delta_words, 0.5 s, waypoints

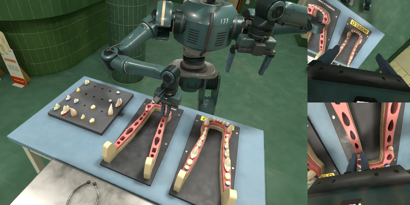R 93 625 667, 0 100 0, -93 0 38, 12. L 352 357 632, 0 100 0, 100 0 -8, 110. Base. Camera 677, 4 64 76, 100 -6 0

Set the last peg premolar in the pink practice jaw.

R down 12 tipaway 0 close 12 B500500500
